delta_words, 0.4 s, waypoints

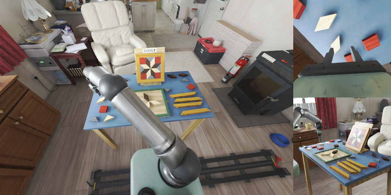R -344 617 511, 0 100 0, 94 0 -34, 54. Base. Camera 688, 0 78 62, 100 0 0

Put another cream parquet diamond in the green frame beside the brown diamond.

R left 31 down 10 near 1 cw 2
